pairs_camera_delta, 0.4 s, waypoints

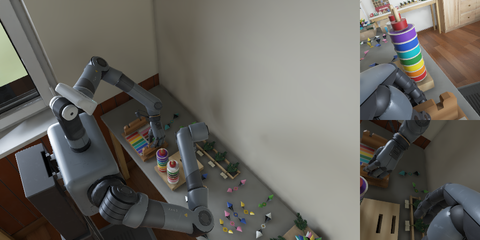R 60 116 1456, 7 71 70, -14 -69 71, 43, tips 16 17 123, 26 76 125, 6 77 124, -15 77 121. L -150 132 1677, -30 75 59, -60 -63 49, 5, tips 17 -34 123, 24 -56 125, 6 -56 124, -13 -56 120. Camera 1479, -1 -62 -78

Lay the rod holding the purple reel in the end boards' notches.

R: position x=+0 y=+0 z=+0 grip=-1 thumb thumb_x=-1 thumb_y=+0 thumb_z=+0 index index_x=+0 index_y=+0 index_z=+0 middle middle_x=+0 middle_y=+0 middle_z=+0 ring ring_x=+0 ring_y=-1 ring_z=+0 | L: position x=+24 y=+12 z=-9 rotation rx=-0.3 ry=-1.5 rz=-2.4 grip=-5 thumb thumb_x=+5 thumb_y=-36 thumb_z=-19 index index_x=-2 index_y=+24 index_z=-12 middle middle_x=+0 middle_y=+11 middle_z=-6 ring ring_x=+0 ring_y=+3 ring_z=-2
